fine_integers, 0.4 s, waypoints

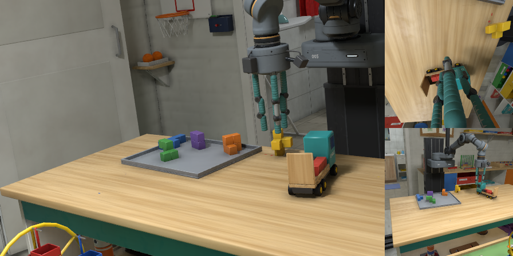R 666 161 141, 0 0 -100, -69 -72 0, 43. Base. Camera 1923 1074 533, -70 -67 -23, -66 74 -12
66551,16079,14144,-29123,11764,-14,4261,0,0,0

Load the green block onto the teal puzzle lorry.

65484,3701,12875,-30910,5498,66,4861,0,-56,1
